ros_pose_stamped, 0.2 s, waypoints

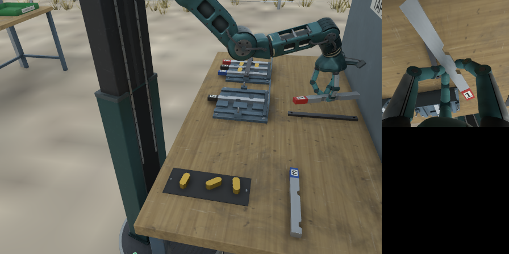R 527 316 125, 3 -7 -100, -38 -92 5, 17, tips 0 -10 147, 27 15 154, -9 5 148. Base. Camera 615 -738 651, -44 70 -56, 86 51 -4
pose: {position: {x: 0.5271, y: 0.3161, z: 0.1247}, orientation: {x: 0.980, y: -0.196, z: 0.023, w: 0.030}}
gripper: {position: 0.0171}
thumb: {thumb_x: 0.0000, thumb_y: -0.0096, thumb_z: 0.1470}
index: {index_x: 0.0266, index_y: 0.0154, index_z: 0.1536}
middle: {middle_x: -0.0088, middle_y: 0.0051, middle_z: 0.1481}
base: {forward: 0.0000, left: 0.0000, turn_left: 0.000}

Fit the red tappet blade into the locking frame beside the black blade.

pose: {position: {x: 0.5083, y: 0.3203, z: 0.1613}, orientation: {x: 0.998, y: -0.049, z: 0.018, w: 0.032}}
gripper: {position: 0.0021}
thumb: {thumb_x: 0.0000, thumb_y: -0.0034, thumb_z: 0.1432}
index: {index_x: -0.0024, index_y: -0.0016, index_z: 0.1376}
middle: {middle_x: 0.0051, middle_y: -0.0029, middle_z: 0.1383}
